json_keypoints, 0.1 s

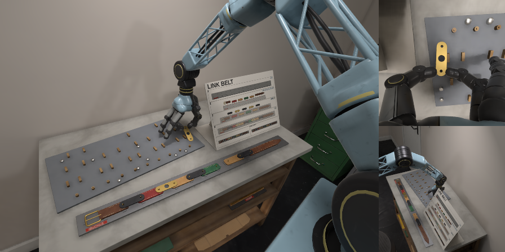R 733 -241 43, -11 6 -99, 22 97 3, 18, tips 0 -23 158, 30 112 167, 0 18 161, -30 112 166. Camera 161 298 633, 57 -57 -59, -67 -74 6
{"arm": {"points": [746.5, -248.6, 161.5, 728.5, -259.7, 41.9, 737.0, -222.7, 43.2], "thumb": [0.0, -23.0, 158.3], "index": [30.3, 111.7, 166.6], "middle": [0.0, 18.1, 160.5], "ring": [-30.3, 111.9, 166.4]}}

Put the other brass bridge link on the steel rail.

{"arm": {"points": [740.6, -242.0, 171.7, 723.8, -246.4, 52.4, 728.0, -223.4, 53.2], "thumb": [0.0, -17.7, 155.9], "index": [30.3, 112.6, 165.7], "middle": [0.0, 10.0, 156.4], "ring": [-30.3, 112.3, 166.5]}}
